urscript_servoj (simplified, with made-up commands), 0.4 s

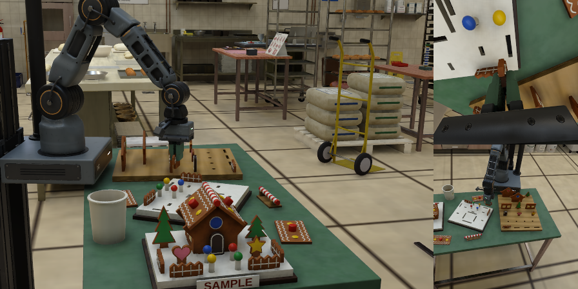R joints 15 21 121 0 38 89, 431 -98 114, 1 0 -100, -97 25 -1, 7. Torso joints 539. Base. Camera 551 -1713 559, 0 97 -25, 100 0 1
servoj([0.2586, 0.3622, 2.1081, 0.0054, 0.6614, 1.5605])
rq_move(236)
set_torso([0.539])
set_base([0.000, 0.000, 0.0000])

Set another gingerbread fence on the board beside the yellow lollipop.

servoj([0.3204, 0.4464, 2.1558, -0.0085, 0.5312, 1.5363])
rq_move(243)
set_base([0.000, 0.000, -0.0003])
